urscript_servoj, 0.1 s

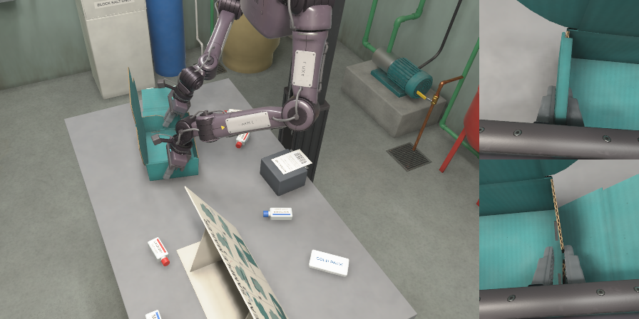R joints -4 24 -52 92 28 -54 41, 402 -118 44, 49 -8 -87, -16 -99 0, 14. L joints 6 23 -42 81 -10 -49 46, 465 120 23, 40 -7 -91, -16 -99 0, 9. Torso joints 933. Base. Camera 651 1155 1118, -28 -65 -70, -93 37 3
servoj([-0.0680, 0.4191, -0.9161, 1.6069, 0.4963, -0.9469, 0.7079]) # right
rq_move(223) # right
servoj([0.0994, 0.3997, -0.7365, 1.4094, -0.1680, -0.8533, 0.8023]) # left
rq_move(234) # left
set_torso([0.933])
set_base([0.000, 0.000, 0.0000])

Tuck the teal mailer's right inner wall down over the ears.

servoj([-0.0620, 0.4059, -0.9199, 1.5848, 0.4956, -0.9384, 0.7099]) # right
rq_move(255) # right
servoj([0.0879, 0.4174, -0.7398, 1.4461, -0.1521, -0.8587, 0.8009]) # left
rq_move(199) # left
set_base([0.000, 0.000, 0.0003])
